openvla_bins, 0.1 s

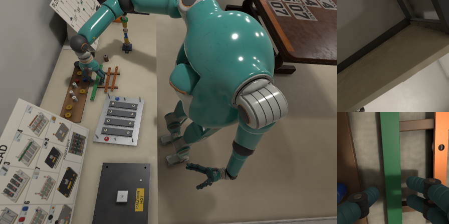R -393 -173 921, -6 49 87, 100 3 6, 30, tips 0 -24 146, 12 23 147, -12 23 146. L 134 343 905, -96 -3 -28, 24 42 -88, 126, tips 0 75 145, 12 -74 147, -12 -74 147. Base. Camera 1544, 12 -49 -86

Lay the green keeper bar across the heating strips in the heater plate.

128 128 128 128 128 128 60 128 128 128 128 128 128 128 128 128 128 128 128 128 128 128 255 128 128 128 128 128 128 128 128 128 128 128 128
